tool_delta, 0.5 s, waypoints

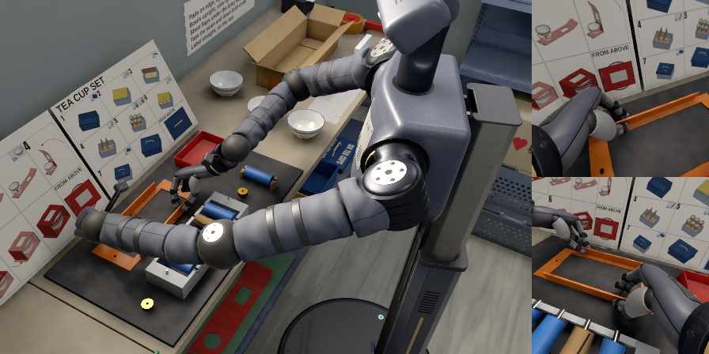R -193 1016 984, -24 86 -44, -88 0 48, 4, tips 14 36 124, 25 55 125, 6 55 125, -10 43 56, -22 42 51. L -368 1018 906, 24 87 44, 88 0 -48, 3, tips 15 -33 124, 25 -51 126, 6 -52 125, -10 -42 56, -22 -42 51. Base. Camera 1055, 2 68 74, 100 -3 0

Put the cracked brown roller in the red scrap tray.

R531478457500500500521t501490500i500512500m500512500r500498505l501498507 L505501490500500500528t500511500i500480499m500483500r500501506l501502507 B500500500
